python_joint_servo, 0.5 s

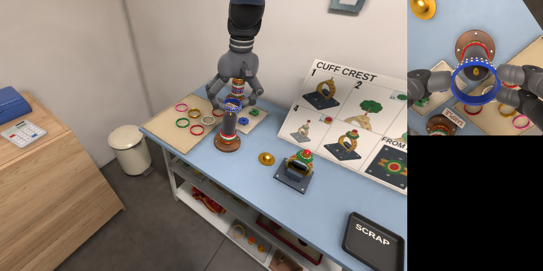R joints 125 15 -107 112 -70 29 75, 630 69 176, 0 1 -100, -37 93 1, 49, tips 0 -37 162, 15 33 160, -15 35 162. Torso joints 514. Camera 134 20 532, 68 20 -71, 28 -96 0
arm.servo_j([2.189, 0.266, -1.863, 1.952, -1.222, 0.506, 1.308])
arm.gripper.move(0.049)
arm.move_thumb(0.000, -0.037, 0.162)
arm.move_index(0.015, 0.033, 0.160)
arm.move_middle(-0.015, 0.035, 0.162)
torso.move(0.514)

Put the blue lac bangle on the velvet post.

arm.servo_j([2.143, 0.261, -1.876, 1.968, -1.207, 0.453, 1.325])
arm.gripper.move(0.033)
arm.move_thumb(0.000, -0.024, 0.157)
arm.move_index(0.015, 0.024, 0.157)
arm.move_middle(-0.015, 0.024, 0.159)
